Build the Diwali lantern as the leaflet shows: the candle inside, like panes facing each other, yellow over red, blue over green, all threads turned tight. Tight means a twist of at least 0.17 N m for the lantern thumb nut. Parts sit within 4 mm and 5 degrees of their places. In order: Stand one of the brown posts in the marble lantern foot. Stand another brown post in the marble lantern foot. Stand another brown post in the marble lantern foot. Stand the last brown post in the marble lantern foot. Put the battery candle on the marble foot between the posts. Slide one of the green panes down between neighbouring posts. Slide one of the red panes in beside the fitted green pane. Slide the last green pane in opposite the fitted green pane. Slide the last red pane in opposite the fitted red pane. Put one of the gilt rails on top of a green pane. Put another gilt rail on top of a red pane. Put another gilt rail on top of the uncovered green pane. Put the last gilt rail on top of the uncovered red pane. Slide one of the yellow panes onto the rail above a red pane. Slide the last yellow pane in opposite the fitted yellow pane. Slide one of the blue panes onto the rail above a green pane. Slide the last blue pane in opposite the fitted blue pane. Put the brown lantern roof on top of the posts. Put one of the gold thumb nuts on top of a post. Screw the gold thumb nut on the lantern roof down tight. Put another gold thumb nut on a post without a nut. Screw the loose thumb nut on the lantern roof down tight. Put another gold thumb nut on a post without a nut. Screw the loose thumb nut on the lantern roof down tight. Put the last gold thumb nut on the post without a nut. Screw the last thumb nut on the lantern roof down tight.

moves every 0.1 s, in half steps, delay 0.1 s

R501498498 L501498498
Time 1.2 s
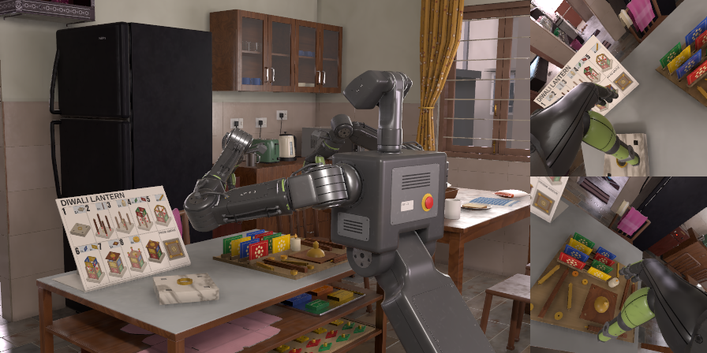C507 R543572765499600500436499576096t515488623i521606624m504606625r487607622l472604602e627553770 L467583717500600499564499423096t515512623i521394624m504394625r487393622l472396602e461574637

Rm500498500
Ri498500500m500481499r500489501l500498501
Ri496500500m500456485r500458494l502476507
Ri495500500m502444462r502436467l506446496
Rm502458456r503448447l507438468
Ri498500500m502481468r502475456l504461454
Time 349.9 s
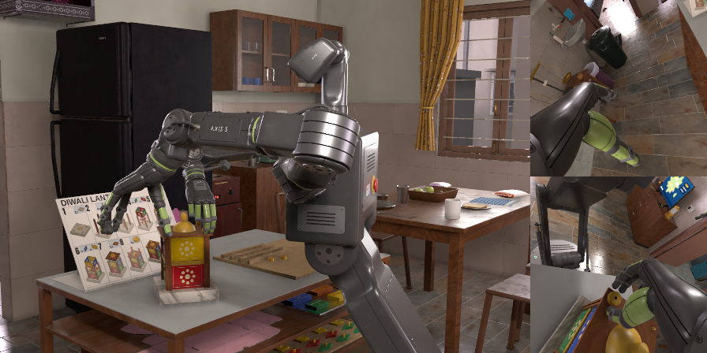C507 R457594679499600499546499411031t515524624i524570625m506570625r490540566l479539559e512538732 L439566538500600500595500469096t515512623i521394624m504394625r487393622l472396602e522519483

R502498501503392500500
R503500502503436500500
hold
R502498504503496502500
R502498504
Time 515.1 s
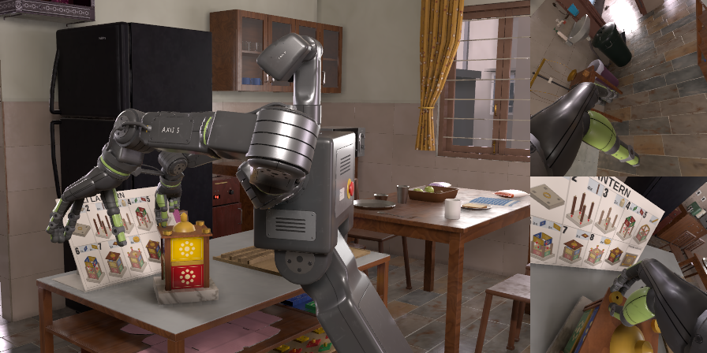C507 R423594698498600499482500598016t514531624i524561625m507563625r489542556l478542551e496531714 L422566519500600500595500469096t515512623i521394624m504394625r487393622l472396602e505519465

R504500501500616497500e421484435
R504500501500616497500t504513496r500501500e430474432
R504500501500614500500e441484438
R503498500500578500500e462496457
R503498500500530500500
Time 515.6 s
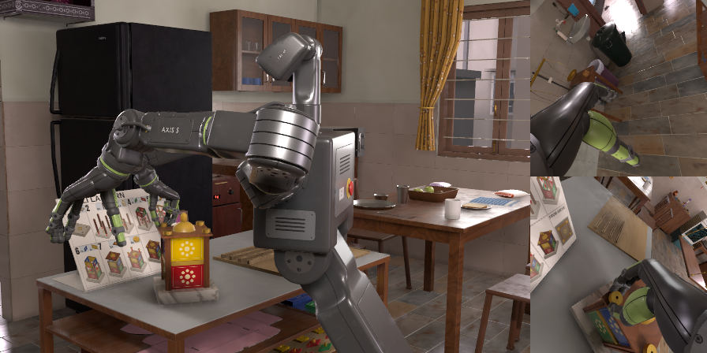C507 R423594698499600500577501564016t515531624i524560625m507563625r490543556l478542551e477528697 L422566519500600500595500469096t515512623i521394624m504394625r487393622l472396602e505518465

hold
hold
R503498500499488502500t502511497i498495498m499494498
R503498500499474502500t501505499i499498499m500497499
R503498502500446500500t500499500i500501500m500501500
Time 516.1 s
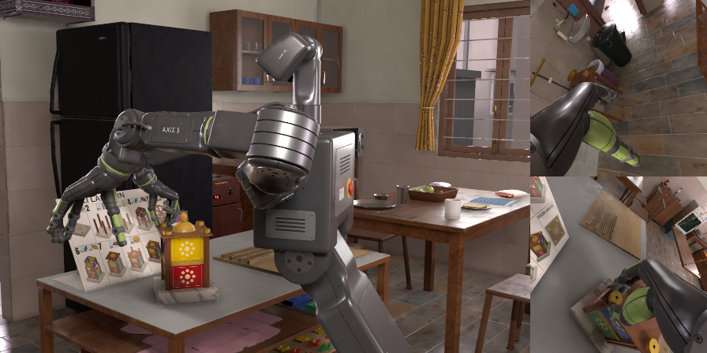C507 R423594698499600500577501564016t516531624i524561625m506563625r490543556l478542551e475527695 L422566519500600500595500469096t515512623i521394624m504394625r487393622l472396602e506518465

R503498502500418500500t499497500i501502500m501503500e534470527
R503498502500398500500t499495500i501504500m500505500
R503498502500388500500t498494500i500508500m500506500r500498504l500499503
R503498502500384500500i499506500m500504500r500499503e573482553
R503500502498382499500t499498500r500498507l501498506
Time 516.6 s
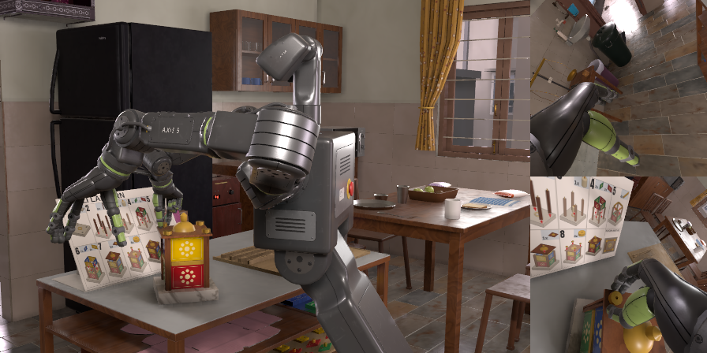C507 R423594698499600500501500600028t515525624i525568625m506569625r490542558l478541552e486521704 L422566519500600500595500469096t515512623i521394624m504394625r487393622l472396602e505518465

R502500501498382499500r500500504l501499503e596520562
R502498501499384502500r500500504l500500503
R503498502499394502500t500500501r500500502l500500502
R503498502499402502500r500499504l501499503e573514528
R500498503499412502500t500506500i500498500m500498500r500499502l501499501
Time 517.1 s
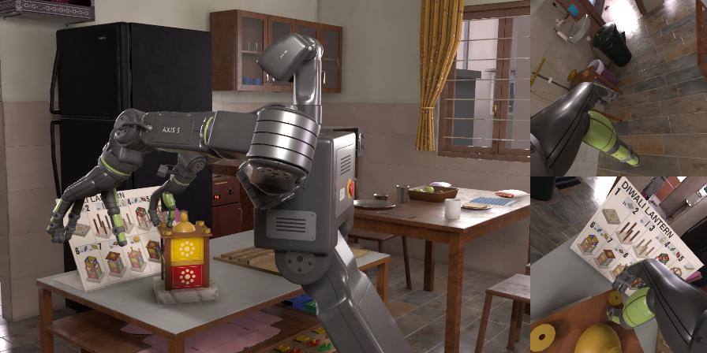C507 R423594698500600500413500549031t515524624i524570625m507570625r490541564l478540558e510525718 L422566519500600500595500469096t515512623i521394624m504394625r487393622l472396602e505519465

R500500503499424502500t499500500i500500501m500500501l501500501
R500500503499432502500t500499500r500500501
R499500504499436502500i500501500m500501500l500500501
R499500504499436502500t500497500e505534506
R500500503500434500500
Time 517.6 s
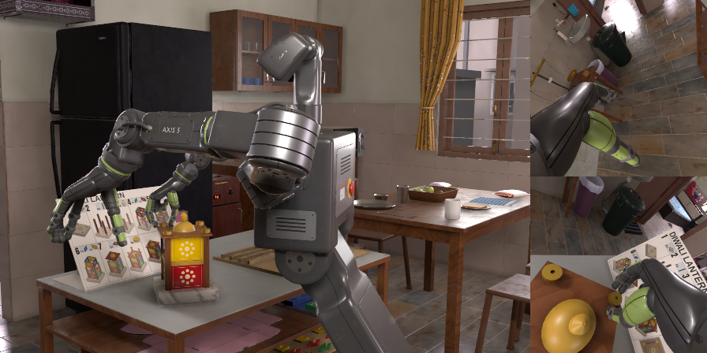C507 R423594698499600500401499483030t515524624i524570626m507569625r490540566l479539559e519528721 L422566519500600500595500469096t515512623i521394624m504394625r487393622l472396602e505518465

R502500504500434500500
R500500503500430500500t499499500
R500500500500420500500t499500500
R501500498500412500500
R500500500500400500500
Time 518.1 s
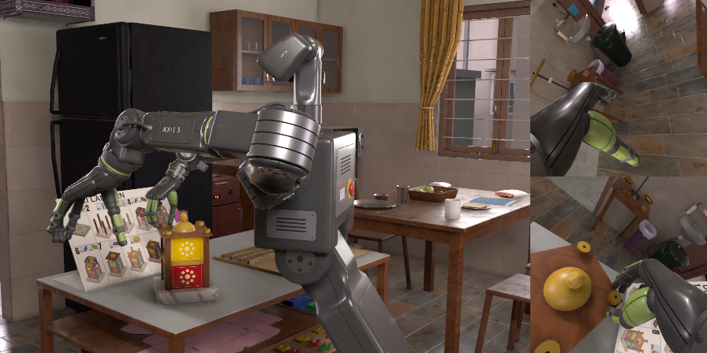C507 R423594699499600500434499425032t515523624i524570625m507570625r490540566l478539560e513536721 L422566519500600500595500469096t515512623i521394624m504394625r487393622l472396602e505518465

R500500500500388500500e396514452
R501500498500382500500
R501500498503382500500t500501500
R501498498503392500500e396500415
R503498500503404500500
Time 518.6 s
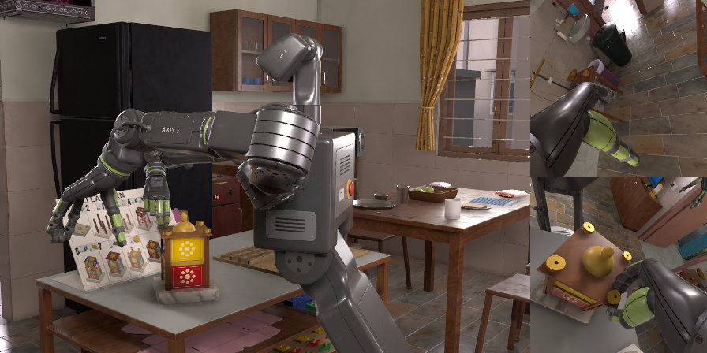C507 R423594698498600499532499405031t515524624i524570625m507570625r490540566l478539560e486541707 L422566519500600500595500469096t515512623i521394624m504394625r487393622l472396602e505519465

R505498504503416500500
R505498504504446498500e463492456 Le498502499
hold
hold
hold
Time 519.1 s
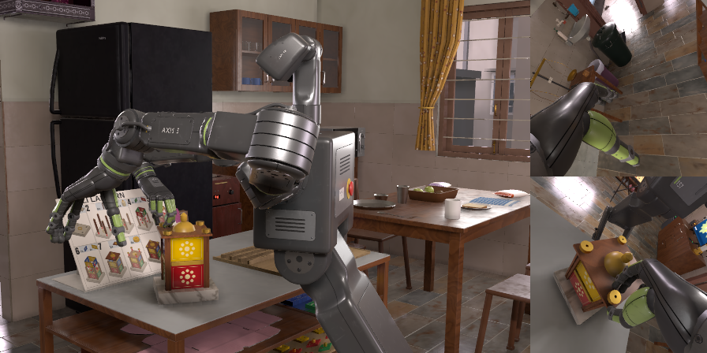C507 R423594698499600499573500432031t515524624i524570625m507570625r490540566l478539560e473539694 L422566519500600500595500469096t515512623i521394624m504394625r487393622l472396602e505519465

hold
R503498500500506500500t500504500i500496500m500496500
R504498501500514500500
R504498501500522500500t500504500i500495500m500495500
R503498502500532500500t500504500i500495500m500495500
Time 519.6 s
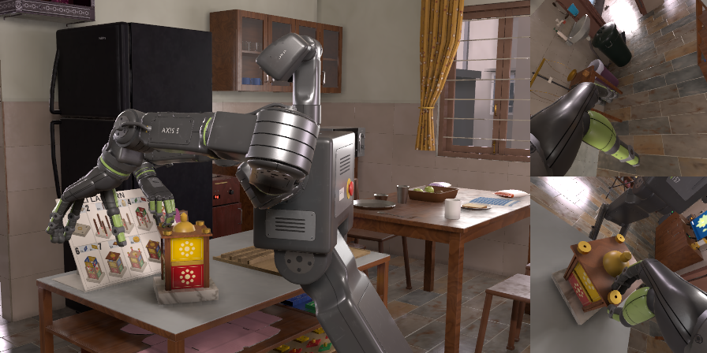C507 R423594698499600500568500427024t515527624i524566625m507566625r490540566l478539560e473539695 L422566519500600500595500469096t515512623i521394624m504394625r487393622l472396602e505519465

R503500502500558500500t500504500i500495500m500495500
R503500502502582501500t500504500i500499500e569494565
R505500504500600503500t501502499i499499499m500499499
R504500505499612502500t502509498i499497499m499497499r500500498l501500498e605488576
R502500504499618502500t503514495i499493498m499494497r500500497
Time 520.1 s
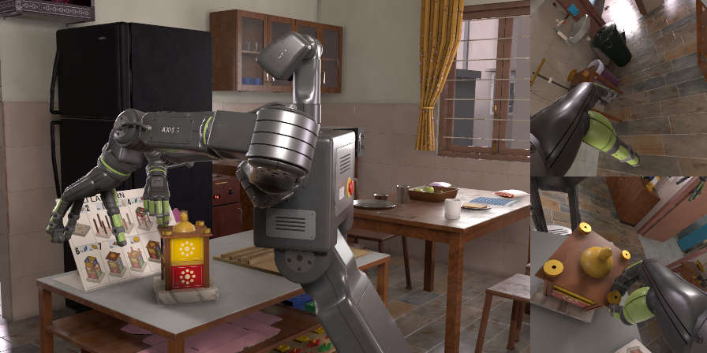C507 R423594698499600501506501400019t514529624i524564625m507563625r490540566l478539560e487539708 L422566519500600500595500469096t515512623i521394624m504394625r487393622l472396602e505518465

R503500502499616502500t503515495i499492498l501500497e612484554
R504500501498604503500i499492498m500493498r500500497l501500497
R503500500500594503500t503514496m500493498r500500497e574478524
R503498500500584503500r500500497l501500498
R503498500499574502500r500500497l500500498e540470507
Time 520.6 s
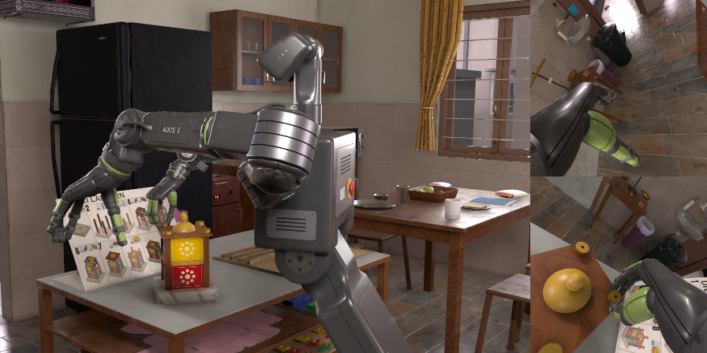C507 R423594699500600500420500439016t514531624i524563625m506561625r490540562l479539556e513534721 L422566519500600500595500469096t515512623i521394624m504394625r487393622l472396602e505519465

R503498500499566502500t504513496m500495497l500500498
R501498498500562500500t503511497i499494498m500495498r500501497l500500498
R501500498500564500500t503510497m500496498l500501498e506486499
R501500498500566500500r500501498e497508500
R501500498500568500500t504512497i498493498m499495498r500501498l500501499e493526503
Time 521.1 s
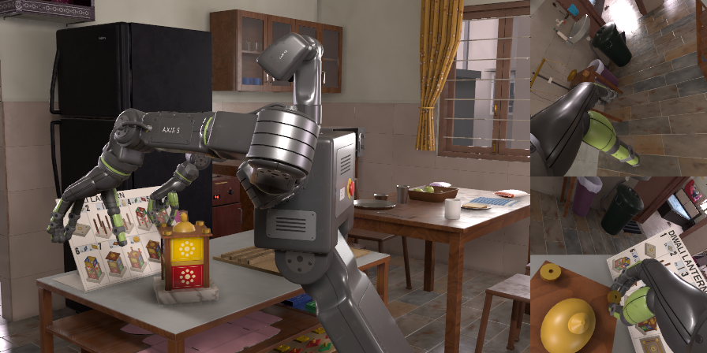C507 R423594699499600500400499496016t514531624i524563625m506562625r490541558l479540552e519527721 L422566519500600500595500469096t515512623i521394624m504394625r487393622l472396602e505519465

R502500501500572500500t504514496m499494497l500501499
R502500501500584500500t505515496i498492498r500501499
R501500498501596498500r499501499l500501499
R498500499501606498500m500494498
R500500500500614500500
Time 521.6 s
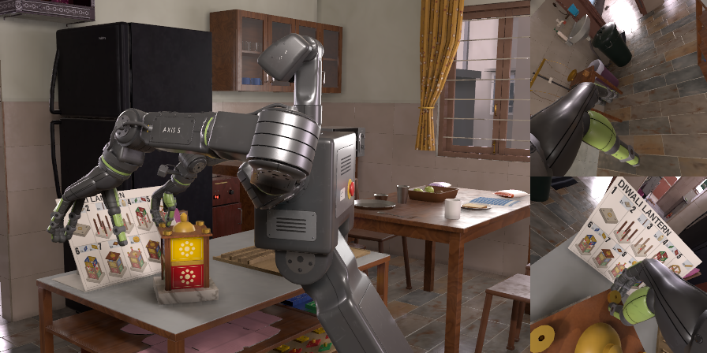C507 R424594698499600499426499567016t515531624i524563625m506561624r490542556l478541551e511530720 L422566519500600500595500469096t515512623i521394624m504394625r487393622l472396602e505519465

R500500500500618500500e402496451
R500500500501618498500
R500500500500618497500e413506442
R500500500500618497500e418496436
R502500501500618497500e426482432
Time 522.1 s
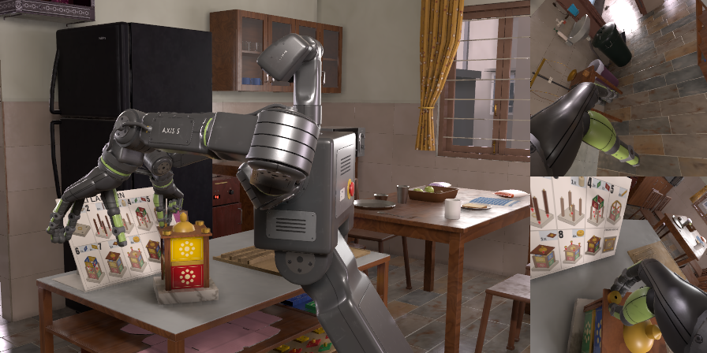C507 R423594698497600500525501597016t514530624i523562625m506561625r490542556l478541551e488530708 L422566519500600500595500469096t515512623i521394624m504394625r487393622l472396602e505519465

R502500501500616497500e440490437
R502500501498580499500
R502500501498532499500
hold
hold
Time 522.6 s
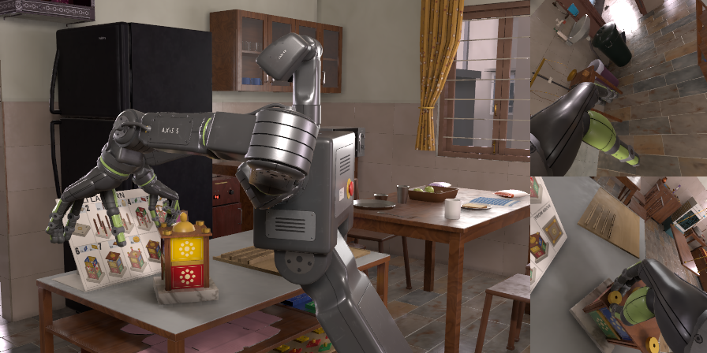C507 R423594698499600501580501560016t512531624i523562625m506562625r490542556l478541551e475529696 L422566519500600500595500469096t515512623i521394624m504394625r487393622l472396602e505519465

Rt508515496r500501500
Rt507513496i499494498m500494497
R503500500498492499500t503505499i500497499m500497499
R503500500498480499500t500499500i500501500m500501500r500499500
R502500501498454499500t500497500i500503500m500503500
R503500502498426499500t499495500i500505500m500505500e531472525
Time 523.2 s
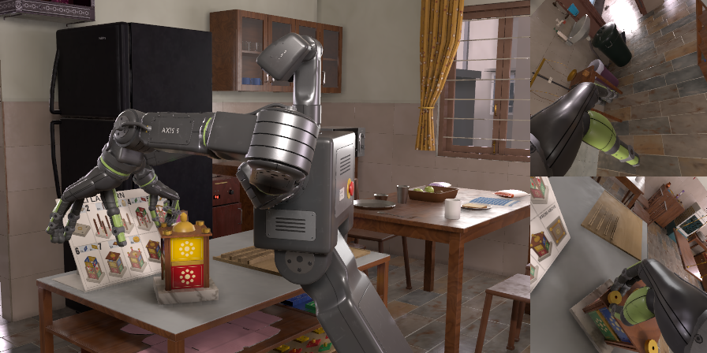C507 R423594698499600500575501566018t513530624i524563625m506562625r490543556l478541551e476528696 L422566519500600500595500469096t515512623i521394624m504394625r487393622l472396602e505519465

R504500501498404499500t501494500i500507500m500507500r500498502l500499503
R504500501500392500500t501494500i500506500r500499506
R504500501500388500500t502494500i500503500r500499506l501498506
R504500501498388499500l501499504e577486551
R504500501498388499500t501497501i500499500r500500502l500500502
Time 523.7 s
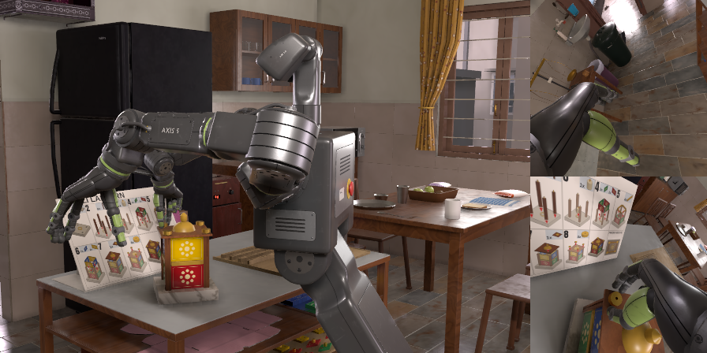C507 R423594698499600500496500600032t514523624i524570625m506570625r490540561l478540554e489522707 L422566519500600500595500469096t515512623i521394624m504394625r487393622l472396602e505519465

R503500500499388502500r500500502l500500502
R502500501499392502500t500499501r500500502l501499502e595530549
R503500502500396500500t499500500r500500502l501499503
R504500505500406500500t499504500i500498500m500498500r500500502
R501500506499422502500t499511498i500495499m500495499r500500499l500501499
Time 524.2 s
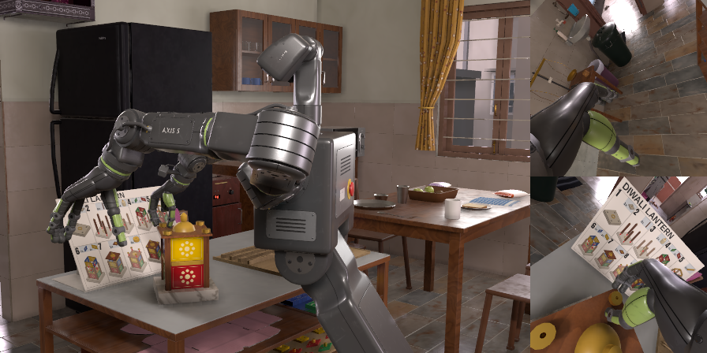C507 R423594698500600500412500548034t516521625i524570625m506570625r490540565l479539559e512526719 L422566519500600500595500469096t515512623i521394624m504394625r487393622l472396602e505519465

R499500504499432502500t500516497i499493499m500493498r500500497l501500497
R499500504499436502500t499499500i500502500m500502500r500500501l500500501
R499498504499436502500r500500502l500500502
R498498503499436502500t498492501i501505500l500500502e499532504
R499500502500436500500e490544503
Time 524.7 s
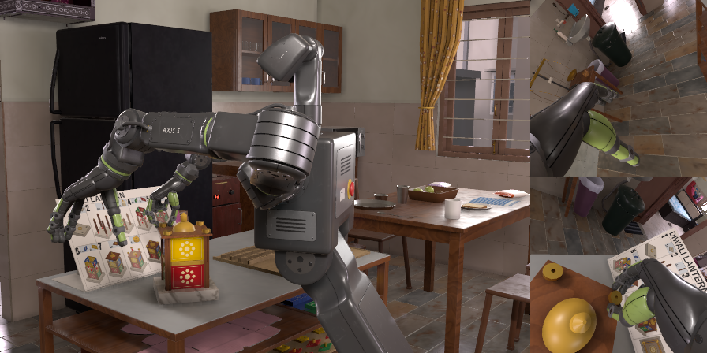C507 R424594698499600500401499483026t516527624i523568625m506568625r490540565l479539559e519530722 L422566519500600500595500469096t515512623i521394624m504394625r487393622l472396602e505519465

R502500501500454500500t499499500i500501500
hold
R502500501500496500500
hold
hold
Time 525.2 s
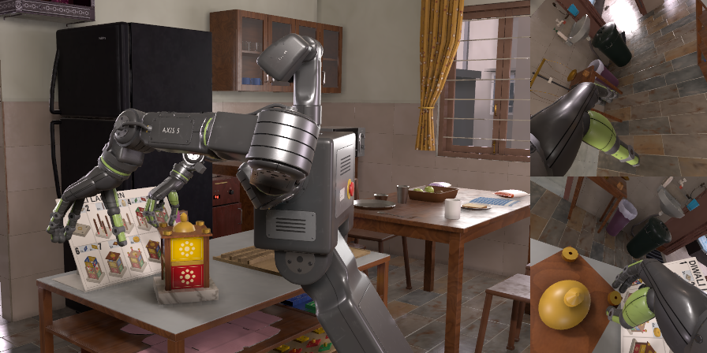C507 R423594699499600500412499452032t515523624i524570625m506570625r490540566l479539559e517536722 L422566519500600500595500469096t515512623i521394624m504394625r487393622l472396602e505519465

R502498501500506500500t499502500i500499500m500498500
R503498502499514502500t499507500i500492500m500493500
R503498502499524502500t500505499i500499500m500499500
R503500500500532500500t501510498i499496499m500496499r500500497l500501498
R501500498501546498500t502515496i499494498m500494498l501500497
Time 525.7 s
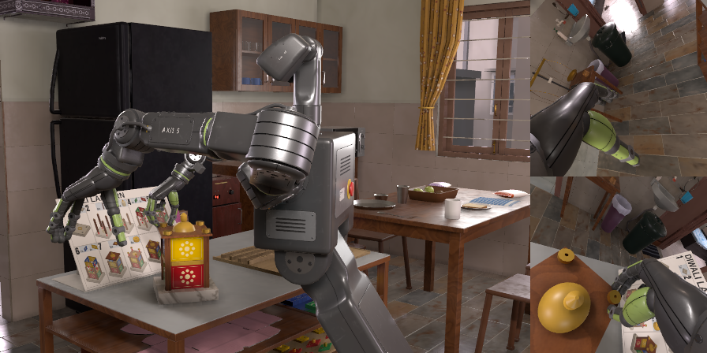C507 R423594699499600499408499462023t515528624i524566625m506566625r490540566l479539559e519535722 L422566519500600500595500469096t515512623i521394624m504394625r487393622l472396602e505519465

R501498498501560498500r500500497
R502498497500568500500r500500497l501501498e500498500
R501498498499574502500t503511497i499494499m500496499r500500497l501500498
R500498500499578502500t505512497i499494499l500500498
R500498497500586500500t506512497r500500497l500500498
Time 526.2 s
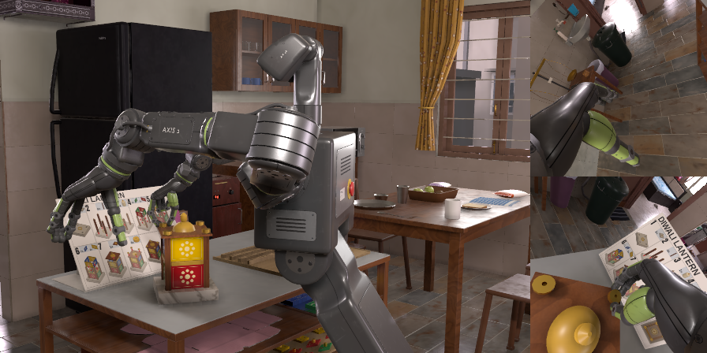C507 R424594699499600499401499516016t512533623i524564624m506563624r490540561l479540556e519533722 L422566519500600500595500469096t515512623i521394624m504394625r487393622l472396602e505519465

R500498497501600498500t508512497i498493498l500500498e429488478
R500498497503592500500
R498498496502566501500t509510497i498491498r500501498l500501498
R498498496500544500500t506511497i499492498m500497499r500501498
R500498497500538497500
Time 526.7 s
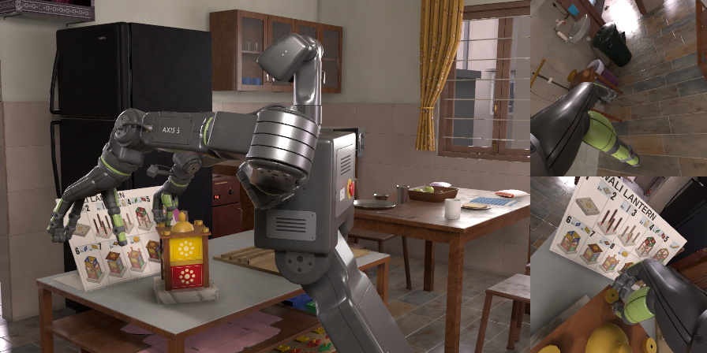C507 R424594699498600500440499580011t510536622i523565625m506559623r490540558l479540553e505532718 L422566520500600500595500469096t515512623i521394624m504394625r487393622l472396602e505519465

R498498496498536499500
R496498495500536500500i499492498m500499500r500501499l500501499e464494481
R496498495500554500500t507510497
R495498496498582499500m500499500
R495498496498602499500i499493498r499501499e422508448
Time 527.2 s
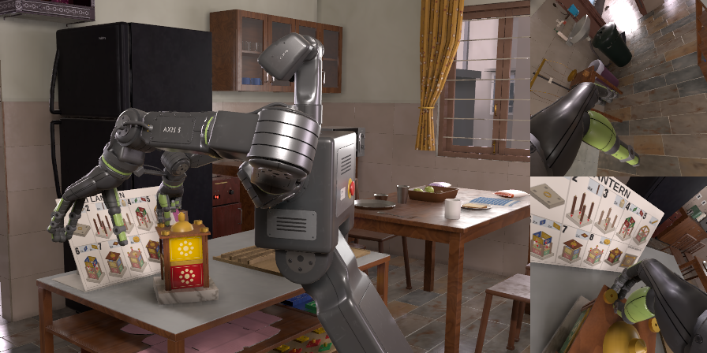C507 R424594699498600500476499597005t509539622i523562625m506556622r490542556l478541551e496531713 L423566520500600500595500469096t515512623i521394624m504394625r487393622l472396602e505519465

R495500496498610499500m500499500e423486439
R497500498498610499500t509509498m500499500e428468433
R496498499498610499500t509507499i500496499r500501500e439470434
R493496500500586500500t509504500m500499500e454486447
R492496501500544500500t509500501i500499500m500499500
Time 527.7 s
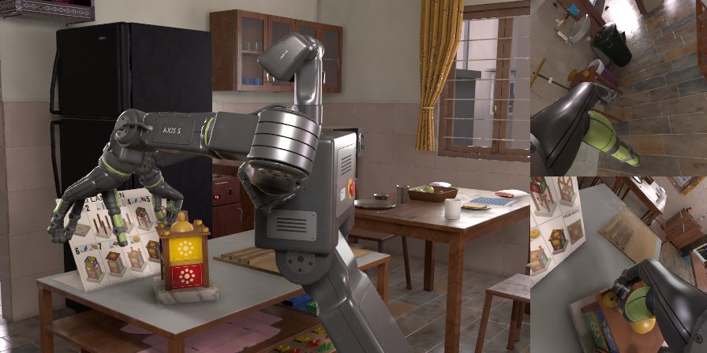C507 R425595698499600500568501574000t506544620i523557623m506556623r490543556l478542551e478528698 L423566519500600500595500469096t515512623i521394624m504394625r487393622l472396602e505519465

Rt509496503i500500501m500499501
Rt509494503m500500501r500500501
Rt509493504i500501501r500499502l501499502
R499500502500500500500t509492503m500501500r500499503l501499503
Rr500499503
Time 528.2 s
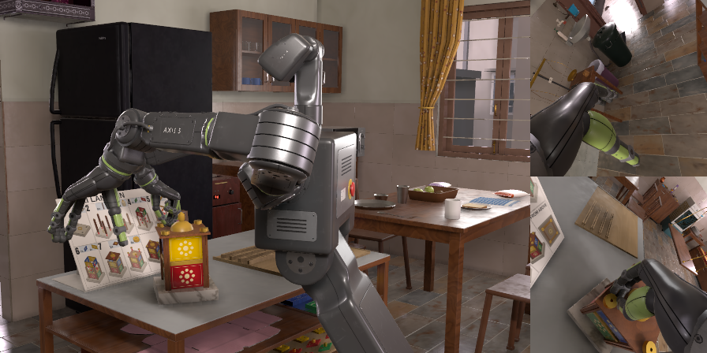C507 R425594698500600501580500559000t506545620i523558625m506558625r490543557l478541551e475527695 L423566519500600500595500469096t515512623i521394624m504394625r487393622l472396602e505519465

Rr500499502
Rl500500501
hold
R493500503497492500500t508491503i500502500m500501500r500500501l500500501
R489500505496480502500t508486504i501506501m500506501r500500502l500500502
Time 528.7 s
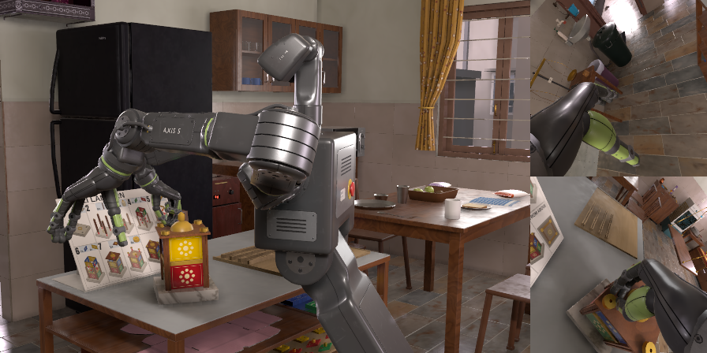C507 R425594698500600501580499560000t507544620i523558625m506559624r490541560l478541554e475527695 L423566519500600500595500469096t515512623i521394624m504394625r487393622l472396602e505519465

R489500505496456502500t507481504i501510501m500510501
R490500503499426502500t507480504i500510500m500510501r500500502l501498503
R492502501499404502500t510479504i500509500m500507500r500500502l501498503e541470532
R493502500497392500500t512479504i500504500m500505500r500500502l501499503
R497502500498388499500t512487501i500501500r500500502
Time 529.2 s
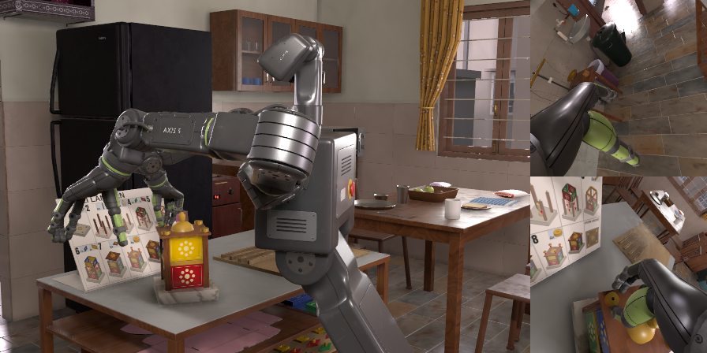C507 R424594698498600500530500595031t513524624i524570625m506570625r490541563l479539558e482523701 L422566519500600500595500469096t515512623i521394624m504394625r487393622l472396602e505519465

R503500500498388499500t504496500i500499500m500500501r500500502e576488552
R507500500498386499500t500499500m500499500e587510558
R507500500500386500500t497502500r500499501
R506500502500390500500t496505500
R504500501500394500500t496505500r500499501
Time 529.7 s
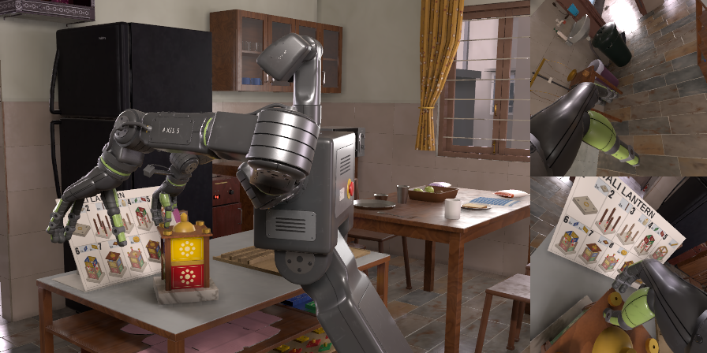C507 R423594698499600500432500573036t519519625i524570625m506570625r490541566l479539559e503523715 L422566519500600500595500469096t515512623i521394624m504394625r487393622l472396602e505519465

R502500501499402502500t496505500e568516525
R500500503499418502500
R500500503500428500500t497502500
R500500503499432502500
R500500503499434502500
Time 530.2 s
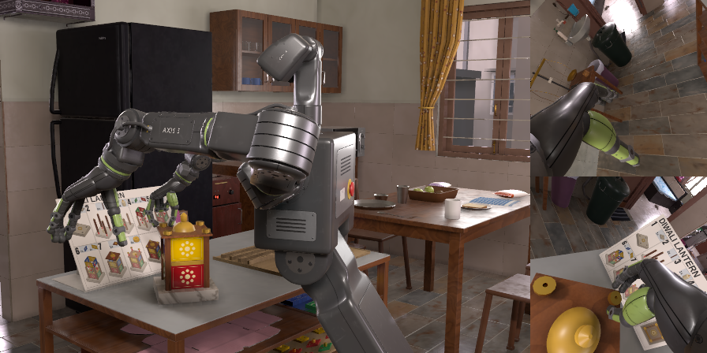C507 R423594698500600500400500501030t515525625i524570625m506570625r490540566l479539559e518526721 L422566519500600500595500469096t515512623i521394624m504394625r487393622l472396602e505519465

R500500503499436502500t499499500e503544507
R502500501497436500500e495560506
R503500502497454500500t500498500
R502500501499480502500t500498500
Rt501498500
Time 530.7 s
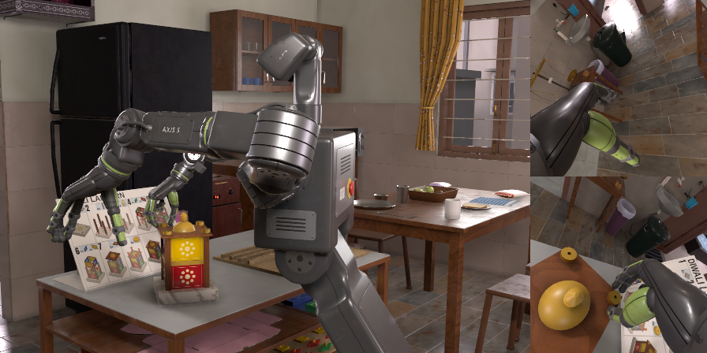C507 R423594699499600499412499453030t514525624i524570625m506570625r490540566l479539559e518536722 L422566520500600500595500469096t515512623i521394624m504394625r487393622l472396602e505519465

hold
Rt501502500i500498500m500498500
R502500501500506500500t501504500i500495500m500490500
R503500500500512500500t501505500i500495500m500495500
R503500500500520500500i500495500m500495500
R501500498500528500500t500505500i500495500m500497500
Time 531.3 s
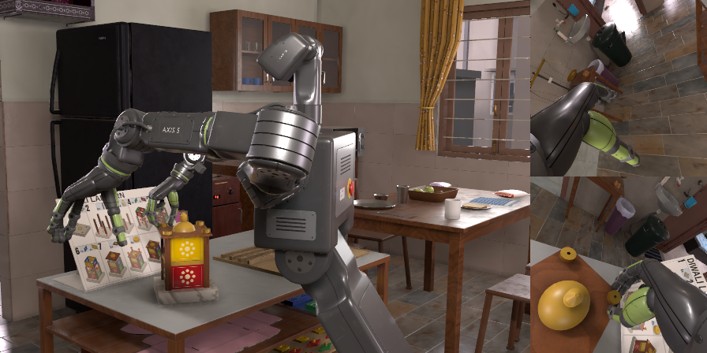C507 R423594699499600500410499456023t515526624i524566625m506564625r490540566l479539559e518536722 L422566519500600500595500469096t515512623i521394624m504394625r487393622l472396602e505519465

R503500500500542500500i500498500
R503500500500558500500t501501500m500499500
R503500500500568500500t502506498i499497499m500497498r500500499l500500499
R503500500500574500500t503512496i499493498m500494497r500500497l500500497
R502500501500576500500t503515495i499491497m500493496
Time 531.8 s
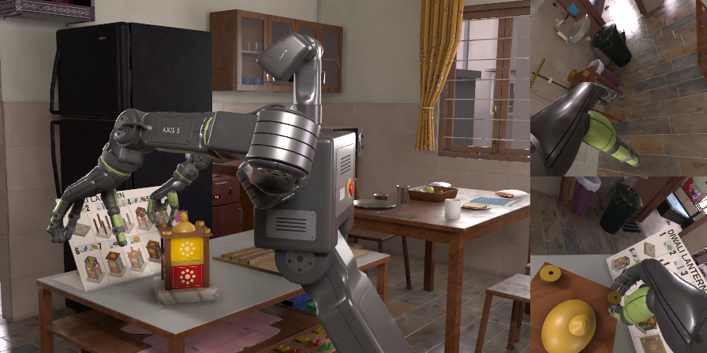C507 R424594698499600500400499498019t514529624i524564626m506563625r490540566l479539559e520533722 L422566519500600500595500469096t515512623i521394624m504394625r487393622l472396602e505519465

R500500500500582500500m500493497r500500497
R501500498500596500500t505514496m499493497r500500497l501501497
R501498498500606500500t508514497m499492498e421488473
R501498498500610500500t510513497i498493498r500500497
R501498498501602498500t512514497m500494498r500500497l500500498
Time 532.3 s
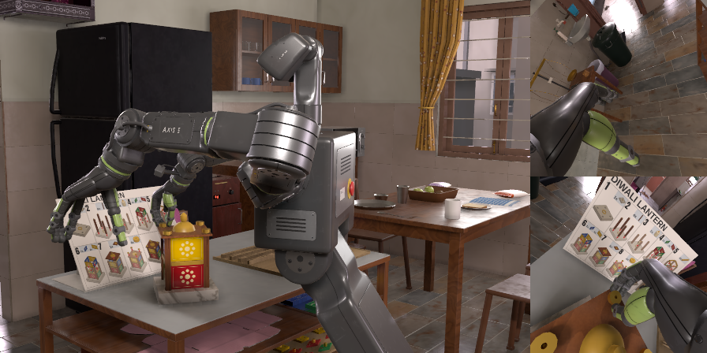C507 R424594698498600499431499573015t508532623i525561625m506561624r490540561l479540555e508532719 L422566519500600500595500469096t515512623i521394624m504394625r487393622l472396602e505519465

R501500498501576498500
R501498498501550498500t509514496i498492498r500501497l500500498e454498474
R500498500498538499500i497490497m500497499l500501498
R500500500498536499500
R500500500498538499500t511513496m500499500r499501499
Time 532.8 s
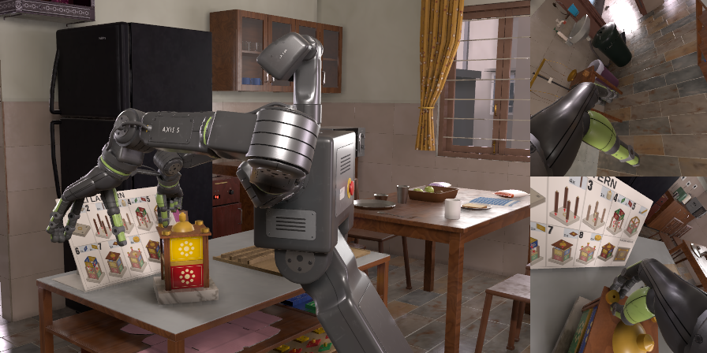C507 R424594698498600500489500599012t511533623i525563626m506557623r490541557l479540552e492532711 L422566519500600500595500469096t515512623i521394624m504394625r487393622l472396602e505518465

R500498500500538500500t511512496m500498499l500501499
R498498499500538500500
R497498500498536499500r500502499l500501500e474496478
R502500501500492500500e505498504
Rt513511497i497488496
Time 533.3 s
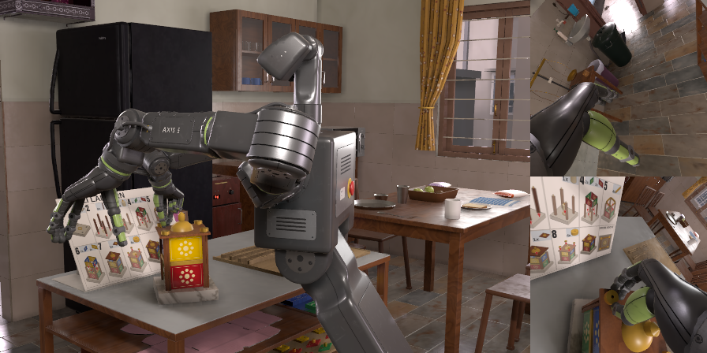C507 R424594698499600501523500597011t510534623i524564626m506555622r490542556l478542551e486533707 L422566519500600500595500469096t515512623i521394624m504394625r487393622l472396602e505519465

R500498503
hold
hold
R494498501496490499500t508508498i499491497
R492498501496474499500t502502500i500497499
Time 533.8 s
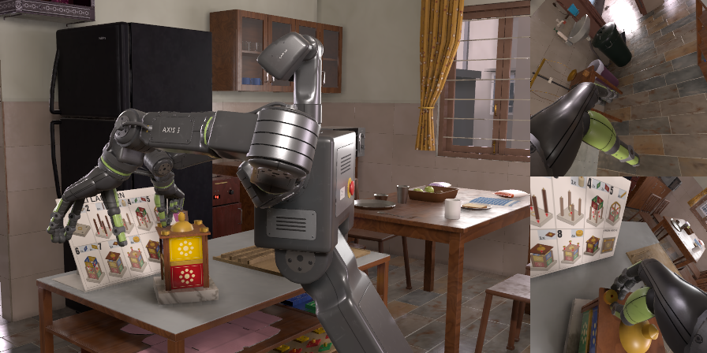C507 R424594698499600501513499599011t512533623i524564626m506555622r490543556l478542551e488533708 L422566519500600500595500469096t515512623i521394624m504394625r487393622l472396602e505518465

R492498501496446499500t500499500i500501500m500501500
R494498501497428500500t500497500i500504500m500504500
R497498500499448502500t501495500i500506500m500508501
R500498500499480502500t503493501i500506500m500513502r500499502l500500503
Rt504492501i500503500m500514503r500498506l501498505
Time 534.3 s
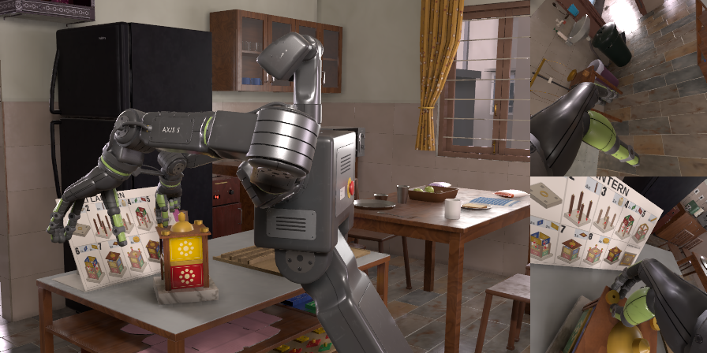C507 R423594698499600499471500596018t511529623i524567626m506558623r490543556l478542551e496533714 L422566519500600500595500469096t515512623i521394624m504394625r487393622l472396602e505518465

Rm500511502r500498504l501497505
Rt502499500i500499500m500503501r500498506l501498504
Rt500502500m500498500r500499505l500500503
Rt500508500i500494500m500494500r500500505l500500503
Rt500511500i500493500m500489500
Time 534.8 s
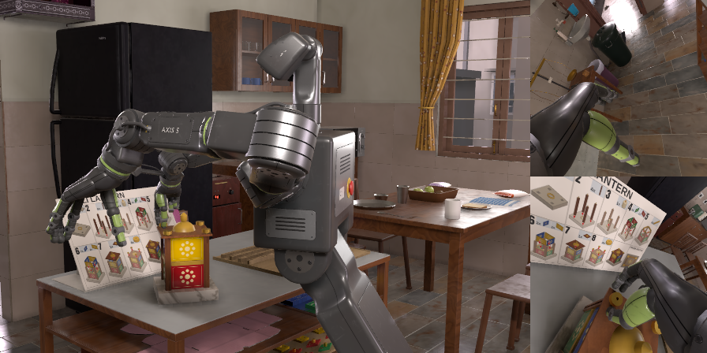C507 R423594698499600499469500595032t515523624i524570626m506571625r490540563l479539557e497533714 L422566519500600500595500469096t515512623i521394624m504394625r487393622l472396602e505518465

Rt500505500i500493500m500495500r500500501
Rt500499500i500494500
Rt501510497i499495498m500495497r500500499
Rt502521493i499491496m500490495r500500497l500500497
R503500500500502500500t503529489i498488495m500488495l501500497
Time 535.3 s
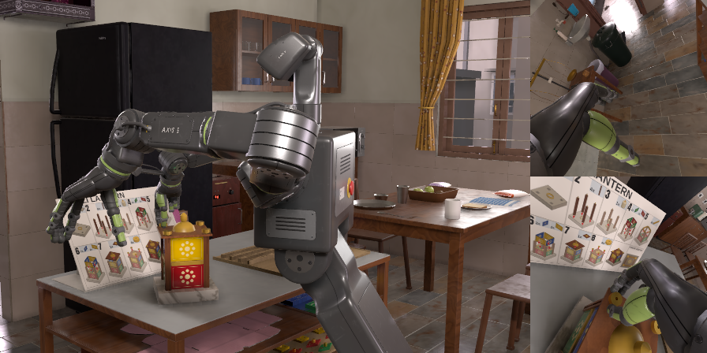C507 R423594698499600499469500595020t515528625i524561626m506564625r490540566l479539559e497533714 L422566519500600500595500469096t515512623i521394624m504394625r487393622l472396602e505518465

R504498501500522500500t501519494i499492497m500493498r500500497e481496489
R506498502500542500500i498491497r500500497l501501498
R504498501501546498500m499492497l501501498
R504500501501544498500i498492497m499491496r500500497l500500498
R504500501500542500500t506520493i499491497m499489495r500500497l500500498
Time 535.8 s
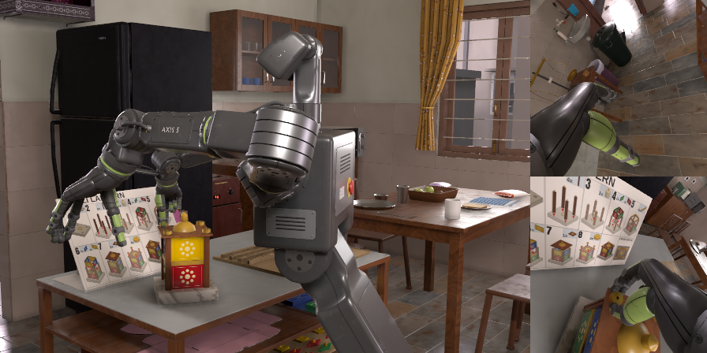C507 R423594698499600499493501600016t513531624i523560625m506564625r490540561l479540555e491533711 L422566519500600500595500469096t515512623i521394624m504394625r487393622l472396602e505518465

R506500502498538499500t508522492i499491497m499487495l500500498e474502481
R506500502498534499500t510525491i498490497m499485494r500501497l500501498e477490481
R504500501500532500500l500501498e480482480
R504500501500524500500
R504500501500516500500t511524490r499501499l500501499
